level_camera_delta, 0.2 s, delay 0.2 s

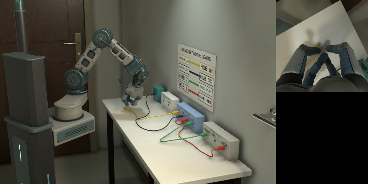R -48 625 1937, -25 85 47, 89 0 46, 14, tips 0 -19 157, 29 0 157, 0 14 157, 12 0 137. Base. Camera 666, 0 28 96, 100 0 0

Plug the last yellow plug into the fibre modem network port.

R500500500500500500504t500499500i501500500m500503500r500500500 B500500500
